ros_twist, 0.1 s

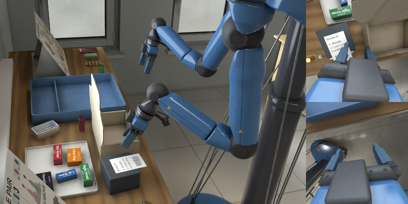R 505 -398 141, 22 13 -97, 50 -87 0, 94. L 409 192 132, 43 8 -90, 18 -98 0, 50. Base. Camera 109 1205 925, 18 -84 -51, -97 -24 7

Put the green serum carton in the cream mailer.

right_twist: {linear: {x: 0.000, y: 0.000, z: 0.000}, angular: {x: 0.00, y: 0.00, z: 0.00}}
right_gripper: {position: 0.094}
left_twist: {linear: {x: -0.010, y: 0.020, z: 0.005}, angular: {x: 0.00, y: 0.00, z: 0.00}}
left_gripper: {position: 0.047}
cmd_vel: {linear: {x: 0.000, y: 0.000}, angular: {z: 0.00}}
